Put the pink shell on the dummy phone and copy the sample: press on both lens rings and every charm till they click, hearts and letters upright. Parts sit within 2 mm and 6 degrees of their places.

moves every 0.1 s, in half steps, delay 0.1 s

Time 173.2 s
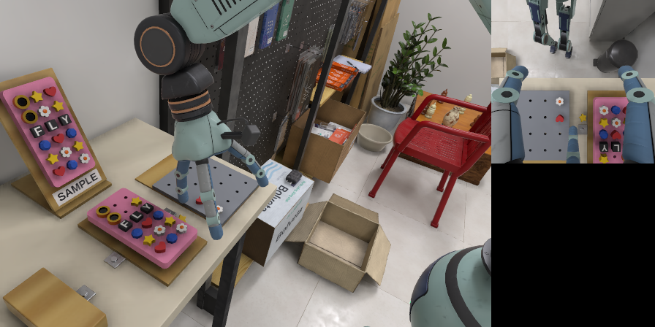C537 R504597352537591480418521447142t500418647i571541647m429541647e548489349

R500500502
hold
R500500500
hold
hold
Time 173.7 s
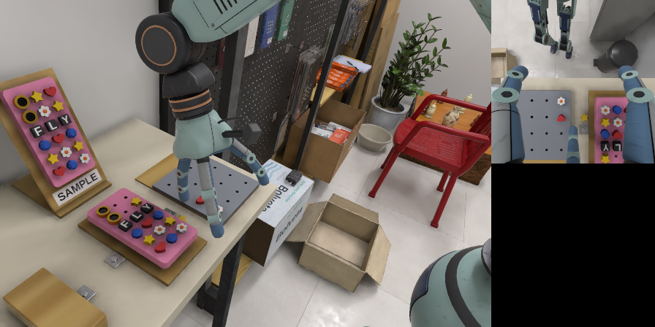C537 R504597352537591480418521447142t500418647i571541647m429541647e549489349

hold
R489502488
R478504478
R478510474
R482514477
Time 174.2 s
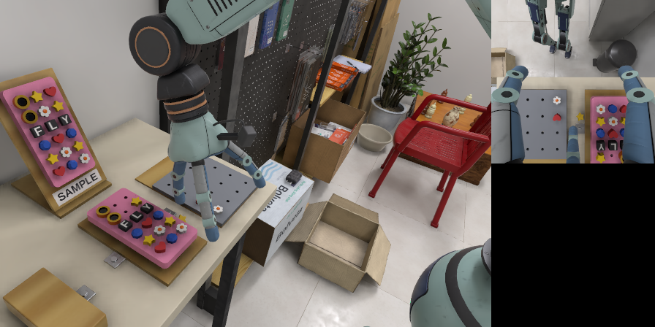C537 R502598350537591480418521447142t500418647i571541647m429541647e547490348

R490518484
R496518493
R499514496
R501508498
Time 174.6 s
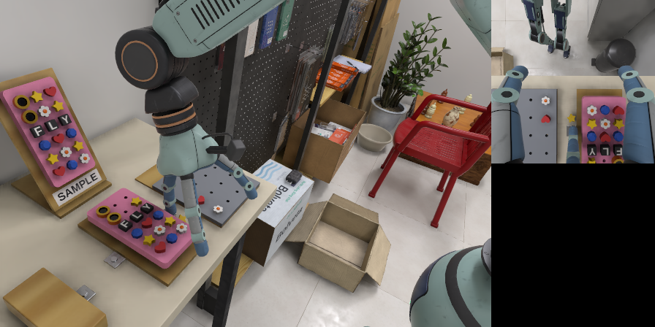C537 R499601346537591480418522447142t500418647i571541647m429541647e545493347

R508504498
R512502499
R515500501
R517500502
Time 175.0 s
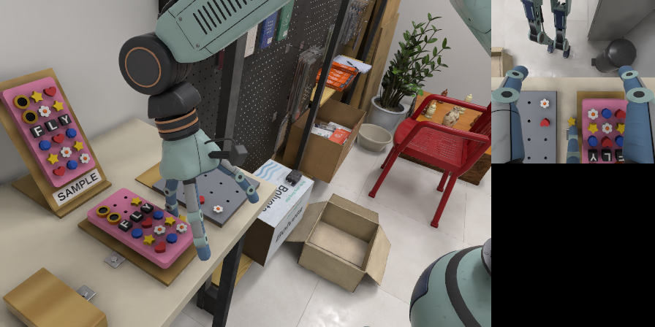C537 R501602346537591480418521447142t500418647i571541647m429541647e545492347

R517500502
R517500502
R517500502
R517500502
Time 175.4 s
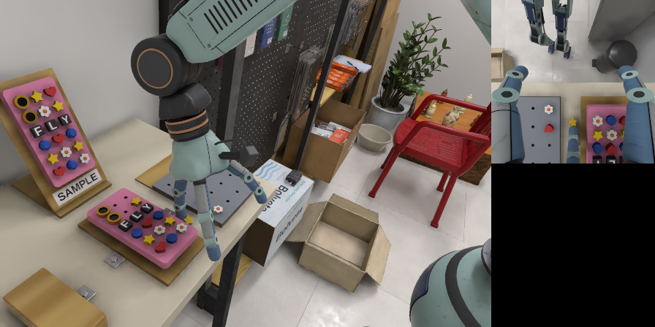C537 R504602346537591480418521447142t500418647i571541647m429541647e547490347

R515500503
R515500501
R506494501
R498488499
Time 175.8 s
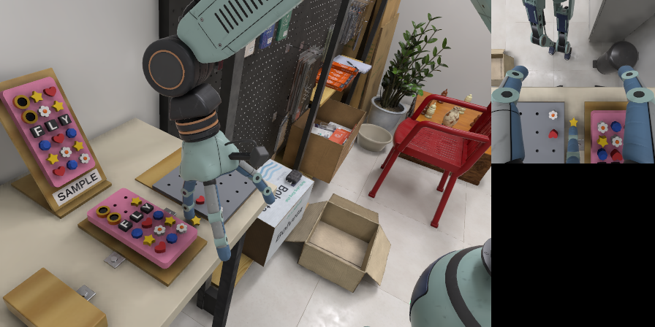C537 R508602347537591480418521447142t500418647i571541647m429541647e548488347

R494480493
R499478486
R513486476
R524496472
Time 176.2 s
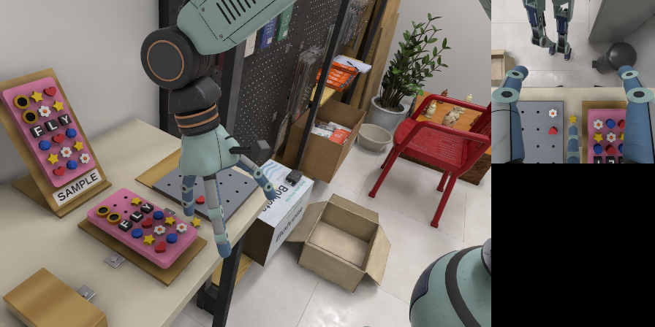C537 R507599345537591480418521447142t500418647i571541647m429541647e550486346

R527504475
R525512484
R515510492
hold
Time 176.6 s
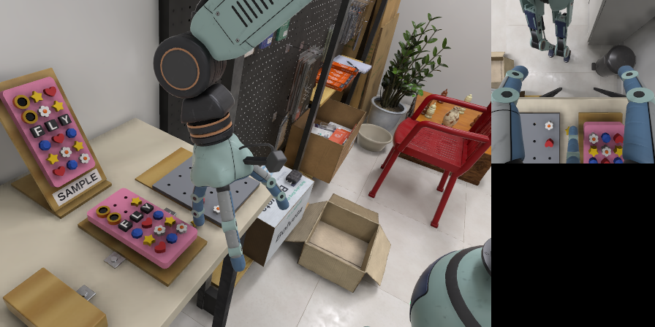C537 R513599340537591480418521447142t500418647i571541647m429541647e552483344

hold
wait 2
R498508500
R498514499
R498514499
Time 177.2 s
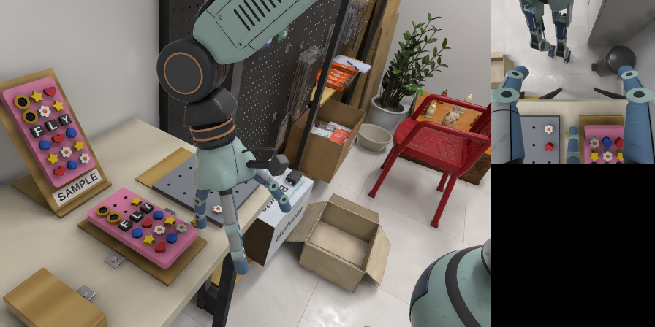C537 R513600340537591480418521447142t500418647i571541647m429541647e552484344

R498510500
R497506505
R494502510
R493500512
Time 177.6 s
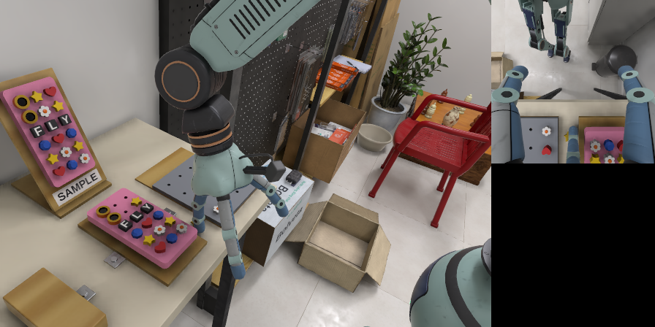C537 R513603340537591480418521447142t500418647i571541647m429541647e550485344

R493500512
R493500512
R493500512
R493500512
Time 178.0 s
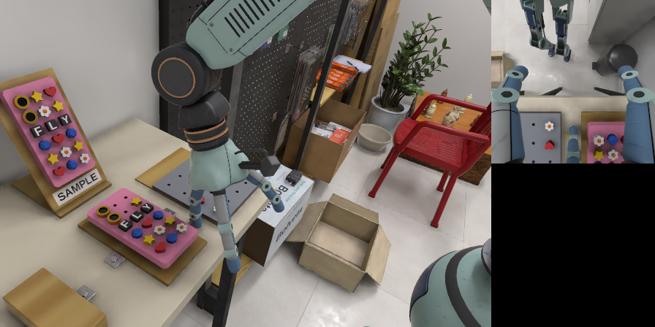C537 R511603343537591480418521447142t500418647i571541647m429541647e550486346

R493500512
R493500512
R493500512
R490500511
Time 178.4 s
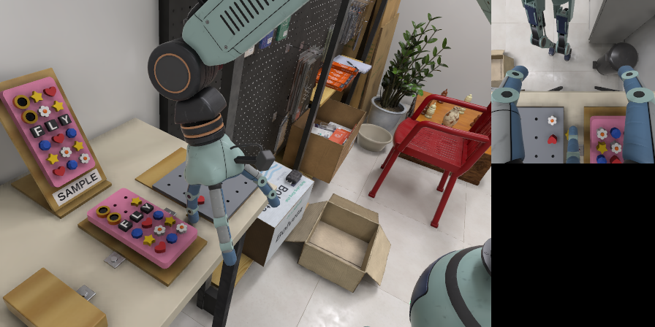C537 R509603345537591480418521447142t500418647i571541647m429541647e549487347

R490500509
hold
hold
hold
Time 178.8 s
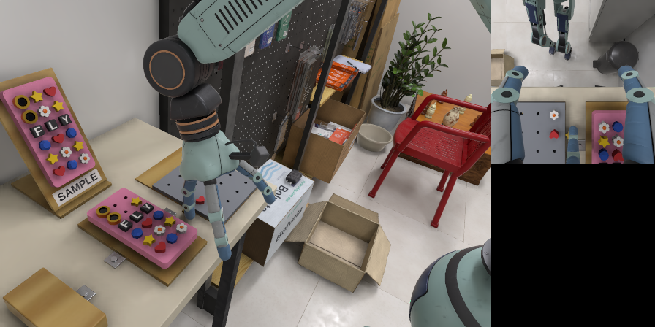C537 R508603347537591480418521447142t500418647i571541647m429541647e548489348

R500500500
hold
hold
R495502505
